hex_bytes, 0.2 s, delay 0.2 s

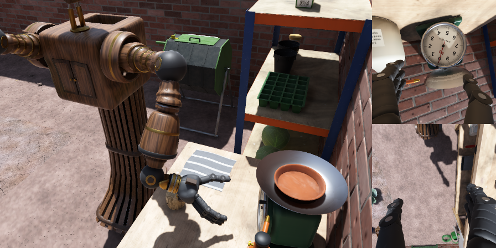R -672 423 625, 0 100 0, 91 0 -41, 126, tips 0 -75 145, 23 74 147, 0 74 147, -23 74 147. L 91 712 587, 94 31 -15, 23 -27 93, 122, tips 0 71 146, 23 -68 147, 0 -68 147, -23 -68 147. Camera 1786, -2 58 81, 100 4 0

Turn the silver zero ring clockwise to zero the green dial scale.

7FC7E77FF80080080A0008008008008008008008008008008008008008097EC7E3801800800000800800800800800800800800800800800800
